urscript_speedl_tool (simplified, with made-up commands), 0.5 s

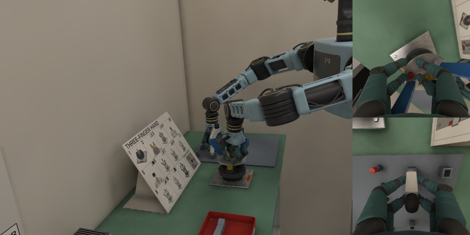R 125 620 1453, -1 100 -2, -93 0 36, 14, tips 19 -14 131, 19 16 131, -19 7 128, -19 -5 128. L 177 550 1165, -4 99 17, -61 -15 78, 17, tips 19 16 131, 19 -16 131, -19 -16 131, -19 18 131. Base. Camera 674, -3 29 96, 100 10 0

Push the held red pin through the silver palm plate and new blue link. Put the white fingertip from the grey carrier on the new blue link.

right: speedl(in_tool([0.047, -0.015, -0.164, 0.01, 0.07, -0.14]), a=5)
right: rq_move(254)
right: set_thumb([0.000, 0.000, 0.000])
right: set_index([0.000, 0.000, 0.000])
right: set_middle([0.000, 0.000, 0.000])
right: set_ring([0.000, 0.000, 0.000])
left: speedl(in_tool([0.047, -0.057, -0.143, 0.04, 0.02, 0.00]), a=5)
left: rq_move(217)
left: set_thumb([0.000, 0.000, 0.000])
left: set_index([0.000, 0.000, 0.000])
left: set_middle([0.000, 0.000, 0.000])
left: set_ring([0.000, -0.003, 0.000])
set_base([0.000, 0.000, 0.000])
